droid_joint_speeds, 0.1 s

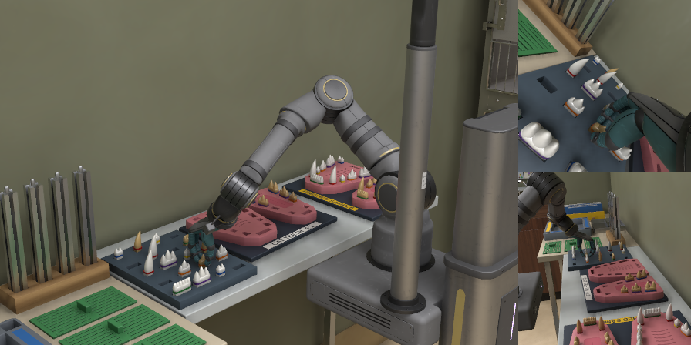R joints 3 47 72 116 -93 69 114, 361 319 838, 0 0 -100, 100 1 0, 16, tips 13 24 105, 18 52 105, 3 53 105. Torso joints 474. Base. Camera -822 1307 1605, 67 -66 -34, -70 -71 0

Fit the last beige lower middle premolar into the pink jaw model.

[0.00, 0.00, 0.00, 0.00, 0.00, 0.00, 0.00, 0.90, 0.000, 0.022, 0.000, 0.000, -0.015, 0.000, 0.000, -0.015, 0.000, 0.000, 0.000, 0.000, 0.00]
